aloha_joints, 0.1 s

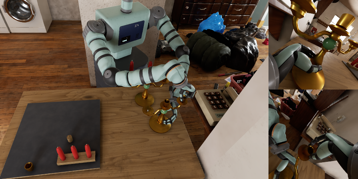R joints 72 28 -31 74 91 -94 20, 615 -50 186, 2 1 -100, 62 79 2, 7, tips 1 26 104, 23 52 106, 5 38 58. L joints 69 18 -79 57 31 12 114, 585 -138 51, -14 -95 -26, -99 15 1, 32, tips 13 -15 105, 18 -59 105, 4 -60 105. Torso joints 257. Base. Camera 884 -623 790, -53 47 -71, 61 79 7
[1.202, 0.320, -1.371, 0.992, 0.535, 0.207, 1.989, 0.39, 0.013, -0.015, 0.105, 0.018, -0.059, 0.105, 0.004, -0.060, 0.105, 1.260, 0.489, -0.536, 1.284, 1.593, -1.643, 0.342, 0.08, 0.001, 0.026, 0.104, 0.023, 0.052, 0.106, 0.005, 0.038, 0.058, 0.257, 0.000, 0.000, 0.000]

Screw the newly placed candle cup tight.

[1.202, 0.321, -1.371, 0.993, 0.534, 0.207, 1.988, 0.21, 0.014, -0.036, 0.100, 0.017, -0.047, 0.102, 0.004, -0.052, 0.103, 1.261, 0.491, -0.537, 1.288, 1.592, -1.645, 0.348, 0.00, 0.014, 0.029, 0.103, 0.016, 0.046, 0.104, 0.005, 0.038, 0.057, 0.257, 0.000, 0.000, 0.000]
